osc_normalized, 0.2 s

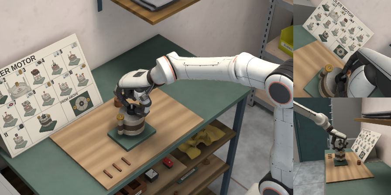R 647 -14 134, 4 -2 -100, 100 1 4, 15, tips 23 40 153, 25 89 155, 9 64 89, -15 61 80, -31 59 73. Camera -165 944 1325, 46 -59 -67, -78 -63 2

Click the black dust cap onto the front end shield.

[-0.001, -0.002, -0.018, 0.000, 0.000, 0.000, 1.00, 0.000, 0.000, 0.000, 0.000, 0.000, 0.000, 0.000, 0.000, 0.000, 0.000, 0.000, 0.000, 0.000, 0.000, 0.000]
